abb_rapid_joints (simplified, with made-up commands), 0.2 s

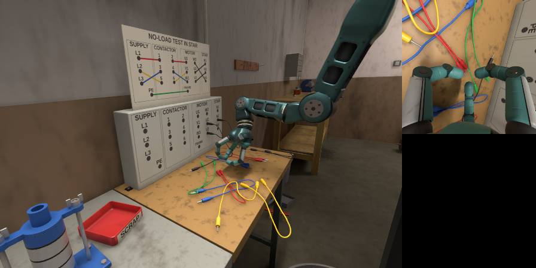R joints 11 12 83 26 -111 -2, 485 33 63, 46 36 -81, 88 -29 37, 25, tips 0 -21 136, 18 10 137, -18 10 137. Torso joints 743. Base. Camera 147 667 381, 55 -79 -27, -82 -57 -4
MoveAbsJ [11.0,11.7,83.0,26.3,-111.5,-1.7], v10, fine, tool0;
g_MoveTo 24.6;
Set_thumb [0.0,-20.7,136.2];
Set_index [18.0,10.4,136.6];
Set_middle [-17.6,10.2,136.8];
Set_torso [742.7];
Set_base [0.0,0.0,0.0];

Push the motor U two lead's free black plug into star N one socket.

MoveAbsJ [10.0,17.9,69.9,21.9,-112.9,-12.2], v300, fine, tool0;
Set_thumb [0.0,-21.2,136.7];
Set_index [17.9,10.2,136.6];
Set_middle [-17.6,10.0,136.9];
Set_base [0.2,0.0,0.0];
